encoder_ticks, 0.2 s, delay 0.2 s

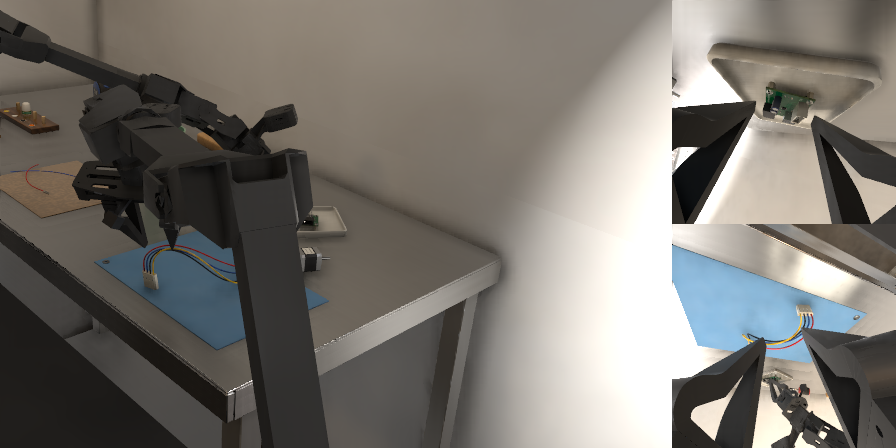R joints 75 27 68 -20 71 44, 266 33 94, 38 16 -91, -55 83 -8, 35. L joints 31 31 82 28 26 -36, 572 116 31, 48 -53 -70, 72 69 -2, 54. Camera -224 -704 520, 68 61 -41, 70 -71 9
2899,2351,2817,1819,2857,2550,35,2399,2396,2979,2368,2341,1641,54

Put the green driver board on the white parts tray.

2899,2351,2817,1819,2858,2550,35,2393,2303,3006,2326,2390,1682,54
